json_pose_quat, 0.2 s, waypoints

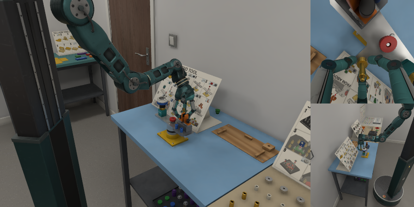R 434 296 957, -1 0 -100, -83 55 0, 30, tips 0 -23 153, 20 12 153, -20 12 153. Base. Camera 436 -755 1529, -12 89 -44, 99 13 -2
{"arm": {"position": [0.434, 0.296, 0.957], "rotation": [0.003, 0.472, -0.882, -0.001], "gripper": 0.030, "thumb": [0.000, -0.023, 0.153], "index": [0.020, 0.012, 0.153], "middle": [-0.020, 0.012, 0.153]}, "base": [0.000, 0.000, 0.000]}

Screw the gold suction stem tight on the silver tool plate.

{"arm": {"position": [0.434, 0.295, 0.956], "rotation": [0.001, 0.664, -0.748, -0.004], "index": [0.020, 0.011, 0.153], "middle": [-0.020, 0.011, 0.153]}}
